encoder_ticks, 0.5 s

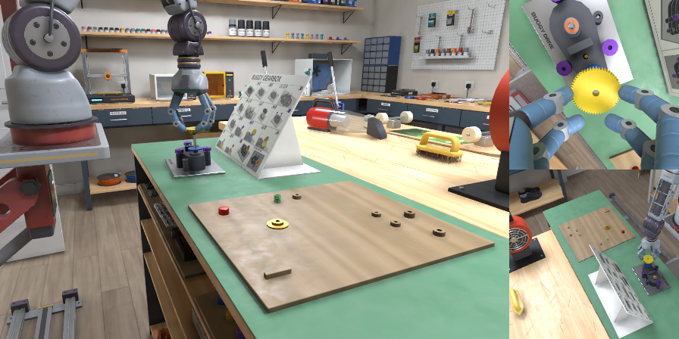R joints -15 19 142 -6 19 47, 539 77 133, -1 -3 -100, 89 -46 1, 49, tips 18 -30 147, 18 35 146, -18 20 145, -18 -20 145. Torso joints 520. Base. Camera 287 -894 289, 40 88 -27, 91 -41 0
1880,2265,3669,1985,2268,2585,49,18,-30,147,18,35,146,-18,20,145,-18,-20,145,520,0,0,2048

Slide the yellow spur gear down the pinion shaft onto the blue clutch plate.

1880,2276,3669,1997,2257,2575,35,18,-24,146,18,26,145,-18,20,145,-18,-19,145,520,0,0,2048
